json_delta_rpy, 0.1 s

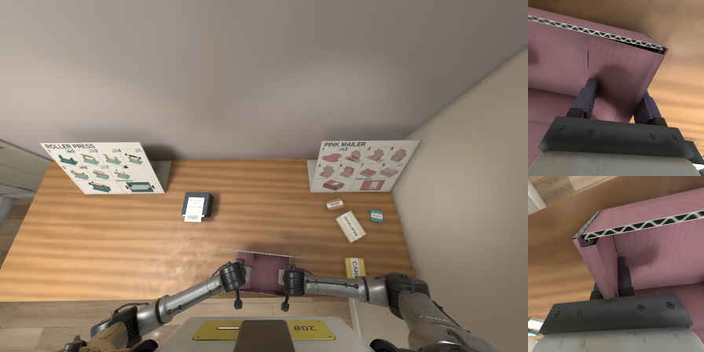R 95 -107 22, 0 0 -100, 10 99 0, 9. L 115 93 58, -1 -7 -100, 10 99 -7, 57. Base. Head 0 69. Camera 216 0 908, 36 0 -93, 0 -100 0

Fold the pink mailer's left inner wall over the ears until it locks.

{"right": {"grip": 0.09}, "left": {"position": {"x": 0.3, "y": 2.7, "z": -3.9}, "rotation": {"roll": 1.1, "pitch": -0.3, "yaw": 0.0}, "grip": 0.31}}
